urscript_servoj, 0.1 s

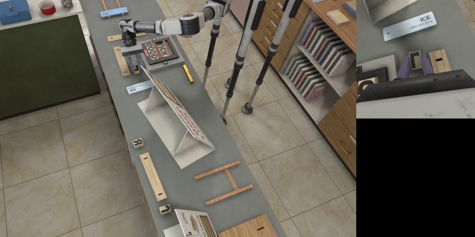R joints -39 108 110 98 102 100 -138, 783 95 27, 9 67 -74, 99 -12 1, 27. Torso joints 590. Base. Camera 1071 1142 1212, -26 -47 -84, -91 42 4
servoj([-0.6858, 1.8890, 1.9148, 1.7065, 1.7886, 1.7495, -2.4126])
rq_move(192)
set_torso([0.590])
set_base([0.000, 0.000, 0.0000])

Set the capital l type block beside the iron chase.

servoj([-0.6832, 1.8848, 1.9184, 1.7047, 1.7920, 1.7477, -2.4151])
rq_move(205)
set_base([0.000, 0.000, 0.0005])
